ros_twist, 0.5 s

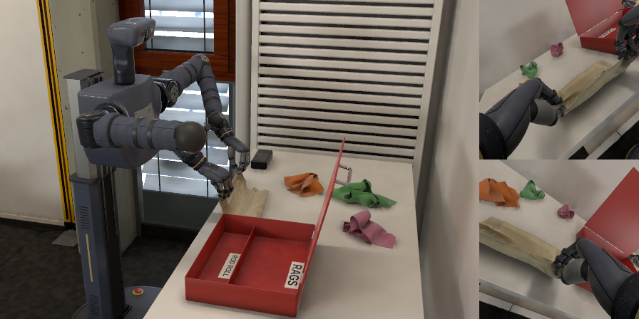R 390 38 891, 14 12 -98, 99 5 15, 0, tips 16 44 122, 22 55 126, 4 53 124, -13 49 122, -28 50 110. L 366 259 888, 12 -28 -95, -97 15 -16, 0, tips 15 -42 123, 21 -53 126, 4 -49 125, -13 -47 121, -28 -49 109. Base. Camera 1031 -1624 1747, -31 87 -38, 94 33 0

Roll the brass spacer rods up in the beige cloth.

right_twist: {linear: {x: 0.074, y: -0.001, z: 0.058}, angular: {x: -0.02, y: 0.12, z: 0.01}}
right_gripper: {position: 0.000}
right_thumb: {thumb_x: 0.000, thumb_y: 0.000, thumb_z: 0.000}
right_index: {index_x: 0.000, index_y: 0.000, index_z: 0.000}
right_middle: {middle_x: 0.000, middle_y: 0.000, middle_z: 0.000}
right_ring: {ring_x: 0.000, ring_y: 0.000, ring_z: 0.000}
right_little: {little_x: 0.000, little_y: 0.000, little_z: 0.000}
left_twist: {linear: {x: 0.075, y: -0.002, z: 0.060}, angular: {x: 0.07, y: 0.16, z: 0.03}}
left_gripper: {position: 0.000}
left_thumb: {thumb_x: 0.000, thumb_y: 0.000, thumb_z: 0.000}
left_index: {index_x: 0.000, index_y: 0.000, index_z: 0.000}
left_middle: {middle_x: 0.000, middle_y: 0.000, middle_z: 0.000}
left_ring: {ring_x: 0.000, ring_y: 0.000, ring_z: 0.000}
left_little: {little_x: 0.000, little_y: 0.000, little_z: 0.000}
cmd_vel: {linear: {x: 0.000, y: 0.000}, angular: {z: 0.000}}
